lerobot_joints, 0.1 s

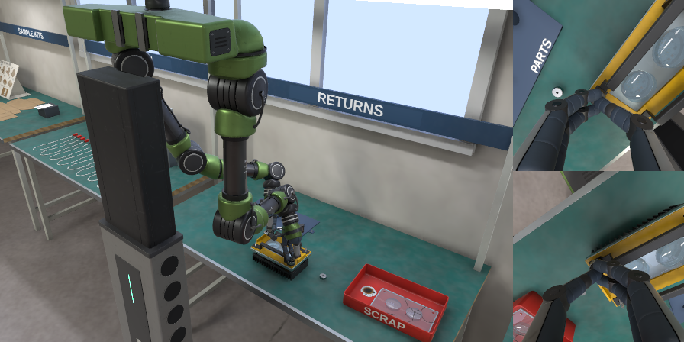R joints -13 -11 93 -32 -104 -54, 347 -215 880, 4 1 -100, 40 91 2, 0, tips 0 -4 143, 12 2 144, -12 2 145. L joints -29 18 58 34 -97 57, 439 -46 880, 2 0 -100, -86 -51 -2, 0, tips 0 3 143, 12 -4 145, -12 -2 144. Torso joints 823. Base. Camera -676 -916 1862, 68 58 -45, 65 -76 0
{"right_j1.pos": -13.1, "right_j2.pos": -11.2, "right_j3.pos": 93.0, "right_j4.pos": -32.0, "right_j5.pos": -104.1, "right_j6.pos": -54.1, "right_grip.pos": 0, "right_thumb_x.pos": 0.0, "right_thumb_y.pos": -3.7, "right_thumb_z.pos": 143.0, "right_index_x.pos": 11.5, "right_index_y.pos": 1.5, "right_index_z.pos": 144.3, "right_middle_x.pos": -11.5, "right_middle_y.pos": 2.3, "right_middle_z.pos": 145.0, "left_j1.pos": -29.0, "left_j2.pos": 18.4, "left_j3.pos": 57.7, "left_j4.pos": 33.6, "left_j5.pos": -96.7, "left_j6.pos": 57.5, "left_grip.pos": 0, "left_thumb_x.pos": 0.0, "left_thumb_y.pos": 2.7, "left_thumb_z.pos": 142.9, "left_index_x.pos": 11.5, "left_index_y.pos": -4.1, "left_index_z.pos": 144.7, "left_middle_x.pos": -11.5, "left_middle_y.pos": -2.4, "left_middle_z.pos": 144.4, "t1.pos": 822.9, "forward.pos": 0.0, "left.pos": 0.0, "turn_left.pos": 0.0}

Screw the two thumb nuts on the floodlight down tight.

{"right_j1.pos": -6.2, "right_j2.pos": -11.6, "right_j3.pos": 92.8, "right_j4.pos": -13.9, "right_j5.pos": -110.2, "right_j6.pos": -21.8, "right_grip.pos": 0, "right_thumb_x.pos": 0.0, "right_thumb_y.pos": -1.7, "right_thumb_z.pos": 143.0, "right_index_x.pos": 11.5, "right_index_y.pos": 1.5, "right_index_z.pos": 145.3, "right_middle_x.pos": -11.5, "right_middle_y.pos": -1.7, "right_middle_z.pos": 145.0, "left_j1.pos": -33.1, "left_j2.pos": 25.6, "left_j3.pos": 44.9, "left_j4.pos": 15.7, "left_j5.pos": -106.6, "left_j6.pos": 23.4, "left_grip.pos": 0, "left_thumb_x.pos": 0.0, "left_thumb_y.pos": -3.7, "left_thumb_z.pos": 141.2, "left_index_x.pos": 11.5, "left_index_y.pos": 2.3, "left_index_z.pos": 143.1, "left_middle_x.pos": -11.5, "left_middle_y.pos": 0.1, "left_middle_z.pos": 143.8, "t1.pos": 820.4, "forward.pos": 0.0, "left.pos": 0.0, "turn_left.pos": 0.0}
